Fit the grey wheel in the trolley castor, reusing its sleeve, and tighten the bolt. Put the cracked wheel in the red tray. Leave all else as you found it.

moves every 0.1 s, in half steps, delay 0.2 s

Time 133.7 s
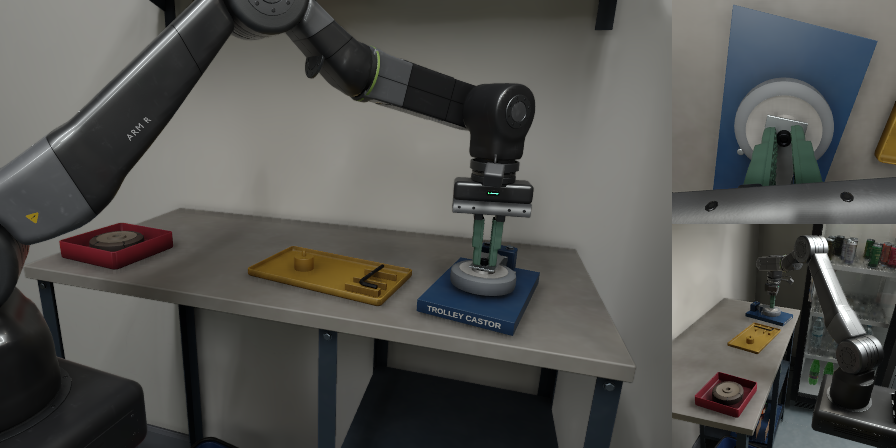C515 R561559430500600499410500543012e478466406

R499496501501620499500
R497496500501620499500
R499496499503620500500
R499496499501620501500
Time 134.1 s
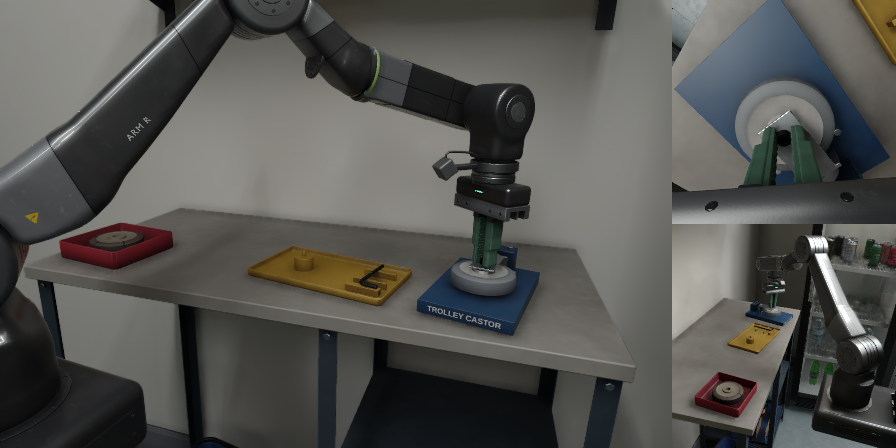C515 R561559430500600500488500599012e478466406

R499496499500620500500
R497496500500620500500
R497496500501620499500
R497496500501620499500
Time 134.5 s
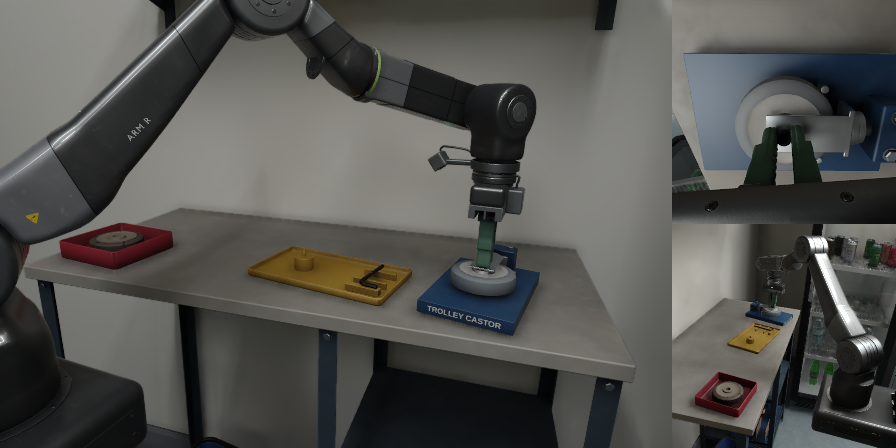C515 R561559430500600500561501579012e478466406

R497496500500620500500
R497496500500620500500
R497496500501620499500
R497496500501622499500
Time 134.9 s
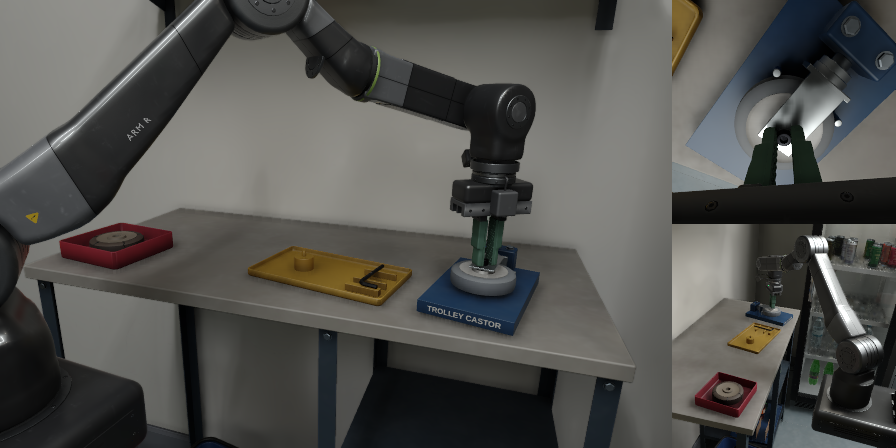C515 R561559430500600500600500502012e478466406

R499496499500614500509
R497496500500572500500
R497496500500528500500
hold
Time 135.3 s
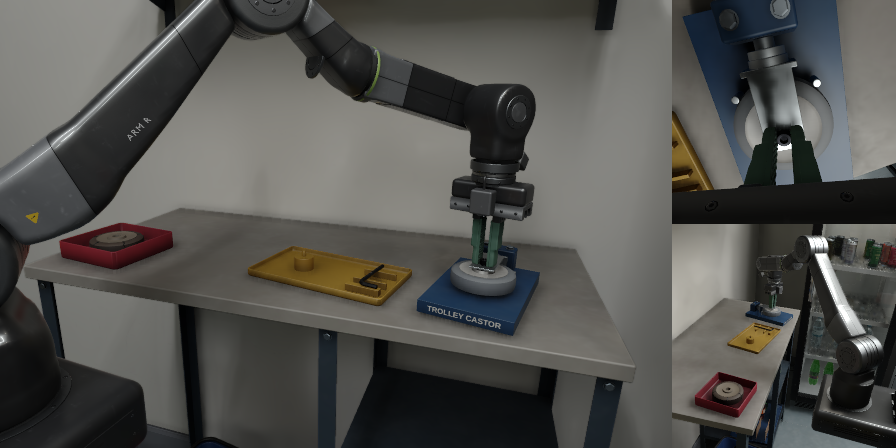C515 R561559430500600500568500427012e478466406

hold
hold
hold
hold
R499500499501452499500
